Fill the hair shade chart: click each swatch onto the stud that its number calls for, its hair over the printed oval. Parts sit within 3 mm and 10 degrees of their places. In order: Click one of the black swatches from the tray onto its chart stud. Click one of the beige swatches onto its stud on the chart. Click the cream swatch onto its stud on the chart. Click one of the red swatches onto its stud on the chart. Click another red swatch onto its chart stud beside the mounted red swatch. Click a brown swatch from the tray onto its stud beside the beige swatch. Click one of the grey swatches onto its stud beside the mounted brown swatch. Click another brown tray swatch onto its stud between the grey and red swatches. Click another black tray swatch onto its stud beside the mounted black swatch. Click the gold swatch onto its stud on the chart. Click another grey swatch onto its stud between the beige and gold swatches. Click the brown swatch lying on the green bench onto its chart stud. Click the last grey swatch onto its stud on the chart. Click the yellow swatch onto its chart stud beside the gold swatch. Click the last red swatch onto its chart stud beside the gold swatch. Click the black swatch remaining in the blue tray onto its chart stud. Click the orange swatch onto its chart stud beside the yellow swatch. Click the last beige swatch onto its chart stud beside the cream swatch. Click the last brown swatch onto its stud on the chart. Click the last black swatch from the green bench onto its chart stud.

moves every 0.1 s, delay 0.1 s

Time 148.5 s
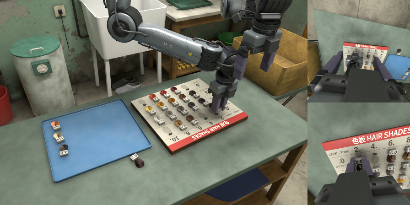C539 R564654432500600500414500450023e479575443 L574598408500600500410500456094e579575493

hold
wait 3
R499500501
hold
hold
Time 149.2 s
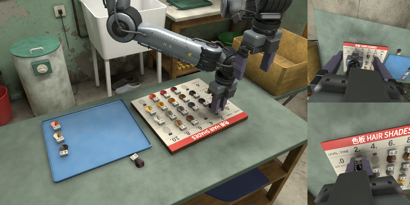C539 R564655432500600500414500449023e479575443 L574598408500600500410500456094e579575493

hold
R500504500
R500507499
R500508499
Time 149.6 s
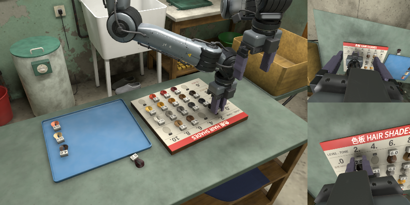C539 R564656432499600500414500449023e479575442 L574598408500600500410500456094e579575493

R500507500
R498509501
R495513501
R493514502500500500500
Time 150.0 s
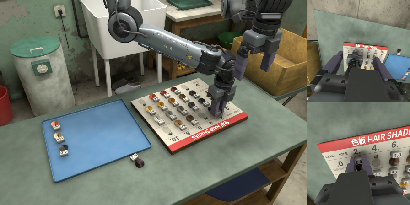C539 R564659432500600500414500449023e479574442 L575598408500600500410500456094e579575493

R490517503
R489519503
hold
R492513502
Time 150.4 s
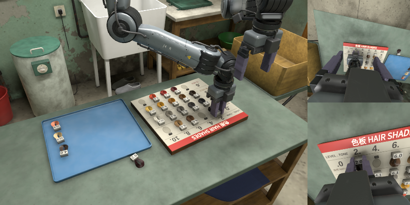C539 R564659432502600500414501449023e479574441 L575598407500600500410500456094e579575493

R496507501
R498503501
R500499500
hold
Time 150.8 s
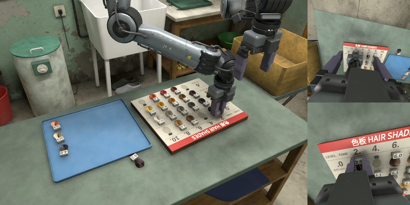C539 R564659432501600500414501449023e479575442 L574599408500600500410500456094e579575493

hold
hold
R500498500500500501515
hold
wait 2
